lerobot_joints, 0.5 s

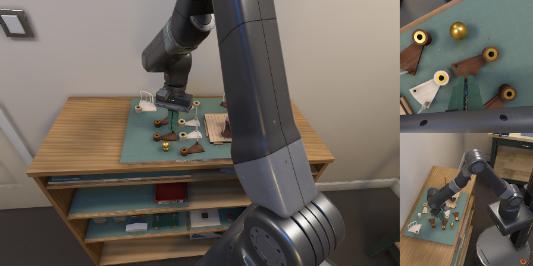R joints 13 44 84 10 61 42, 519 -133 908, -11 18 -98, 87 50 -1, 3. Torso joints 474. Base. Camera 75 242 1409, 48 -57 -67, -72 -69 7
{"j1.pos": 12.5, "j2.pos": 43.9, "j3.pos": 84.2, "j4.pos": 10.1, "j5.pos": 60.6, "j6.pos": 42.1, "grip.pos": 3, "t1.pos": 473.6, "forward.pos": 0.0, "left.pos": 0.0, "turn_left.pos": 0.0}

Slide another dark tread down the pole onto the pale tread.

{"j1.pos": 14.2, "j2.pos": 39.2, "j3.pos": 84.0, "j4.pos": 10.1, "j5.pos": 65.3, "j6.pos": 44.1, "grip.pos": 0, "t1.pos": 473.7, "forward.pos": -0.2, "left.pos": 0.1, "turn_left.pos": 0.0}
